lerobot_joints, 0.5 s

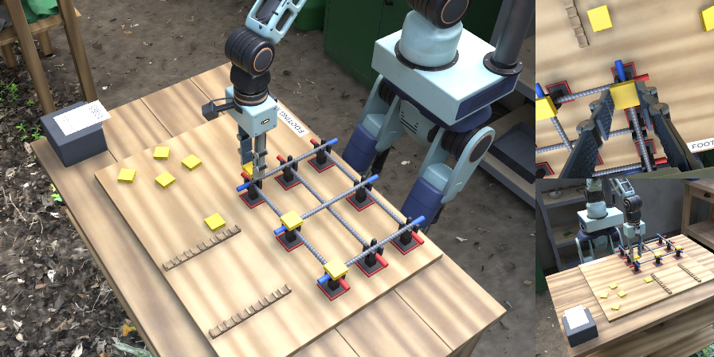R joints 7 34 13 98 -9 49 10, 543 24 980, 0 0 -100, -1 -100 0, 33. Torso joints 407. Base. Camera 1027 765 1893, -39 -55 -73, -82 57 0
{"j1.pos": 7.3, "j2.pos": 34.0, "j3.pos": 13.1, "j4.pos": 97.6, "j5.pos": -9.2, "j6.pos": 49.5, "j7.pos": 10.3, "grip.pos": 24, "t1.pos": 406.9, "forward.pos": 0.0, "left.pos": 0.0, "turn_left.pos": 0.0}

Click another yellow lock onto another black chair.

{"j1.pos": 7.1, "j2.pos": 35.6, "j3.pos": 12.7, "j4.pos": 98.2, "j5.pos": -9.6, "j6.pos": 47.2, "j7.pos": 10.5, "grip.pos": 17, "t1.pos": 406.9, "forward.pos": 0.0, "left.pos": 0.0, "turn_left.pos": 0.0}
